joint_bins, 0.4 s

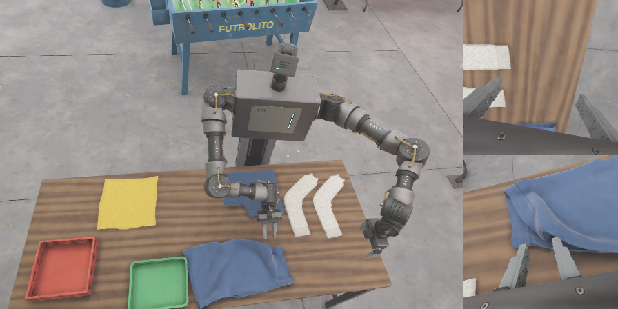R joints 64 0 -102 94 -68 -75 165, 516 35 877, 74 11 -67, 15 -99 0, 34. L joints 108 41 -121 79 -74 17 38, 584 409 1050, 0 0 -100, 100 1 0, 108. Torso joints 821. Base. Camera 1009 -239 2239, -57 5 -82, -2 100 8

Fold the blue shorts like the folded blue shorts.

131 129 119 124 153 133 111 79 128 128 128 128 128 128 128 249 128 128 128 128
